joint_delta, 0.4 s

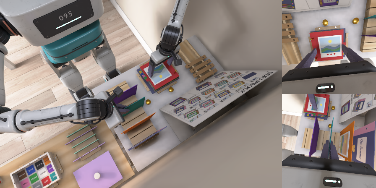R joints 83 25 -78 90 94 -76 -23, 491 12 127, 2 43 -90, 100 -6 -1, 5. L joints 94 64 -98 117 90 -84 53, 397 280 68, 0 -1 -100, 0 -100 1, 110. Torso joints 282. Base. Camera 664 -62 859, -25 22 -94, 57 82 4

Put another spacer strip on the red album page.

R524498517502514475510495 L502618535444530518623466 B500500500
